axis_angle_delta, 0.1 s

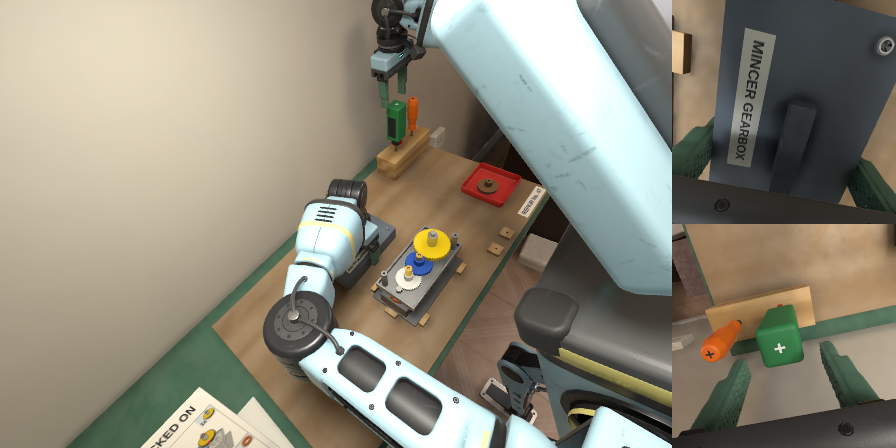R 658 -300 262, 0 0 -100, 0 100 0, 64. L 542 30 35, 0 0 -100, 100 0 0, 98. Base. Camera 209 320 706, 51 -37 -78, -74 -65 -17

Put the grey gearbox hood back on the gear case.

right position: 0.0 0.0 0.0
left position: 0.0 0.0 0.4; rotation: 0.07 -1.00 0.03 0.1; gripper: 8.8
base: 0.0 0.0 0.0
